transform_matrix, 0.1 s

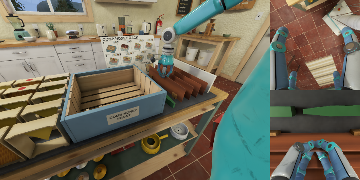R 396 -576 87, -1 1 -100, 37 -93 -1, 3, tips 0 -7 124, 8 0 124, 0 9 124, -9 0 123. L 323 341 447, 0 0 -100, 0 -100 0, 126, tips 0 73 123, 73 0 123, 0 -73 123, -73 0 123. Base. Head -46 34. Camera 138 -63 357, 58 -59 -56, -72 -70 0
right matrix: 0.931 0.365 -0.007 0.396 0.365 -0.931 0.005 -0.576 -0.005 -0.008 -1.000 0.087; gripper: 0.003; thumb: 0.000 -0.007 0.124; index: 0.008 0.000 0.124; middle: 0.000 0.009 0.124; ring: -0.009 0.000 0.123
left matrix: 1.000 0.001 -0.001 0.323 0.001 -1.000 -0.004 0.341 -0.001 0.004 -1.000 0.447; gripper: 0.126; thumb: 0.000 0.073 0.123; index: 0.073 0.000 0.123; middle: 0.000 -0.073 0.123; ring: -0.073 0.000 0.123
base: 0.000 0.000 0.000
head: -0.800 0.599

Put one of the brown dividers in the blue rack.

right gripper: 0.000; thumb: 0.000 0.021 0.102; index: -0.025 0.000 0.092; middle: 0.000 -0.027 0.092; ring: 0.026 0.000 0.092
left matrix: 1.000 0.001 -0.002 0.323 0.001 -1.000 -0.004 0.341 -0.002 0.004 -1.000 0.447
